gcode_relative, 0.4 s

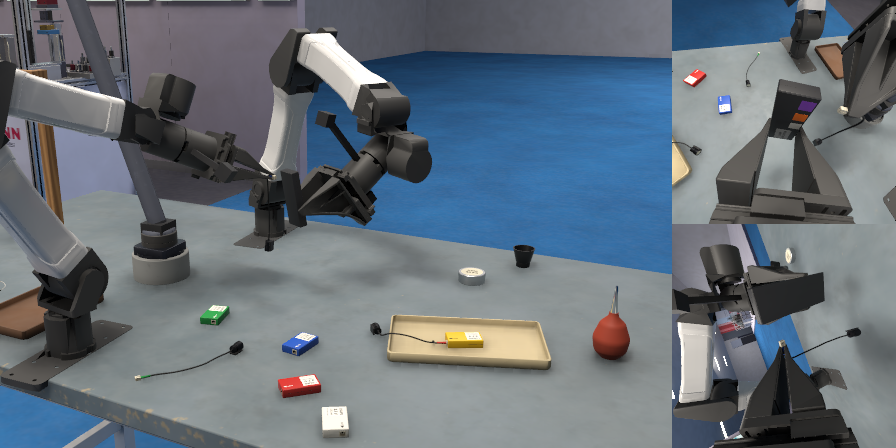R 223 -1 206, 52 75 -41, -20 -36 -91, 3. L 284 -14 164, -43 -68 -60, -84 54 0, 33. Camera 794 -1046 479, -38 88 -29, 92 40 0

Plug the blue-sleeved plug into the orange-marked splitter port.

T1 G91 G1 X1.9 Y-4.3 Z-5.5 A-1.5 B0.3 C-0.5 S0.0
T2 G91 G1 X-11.4 Y-2.3 Z2.2 A-1.3 B-0.2 C-2.8 S23.2
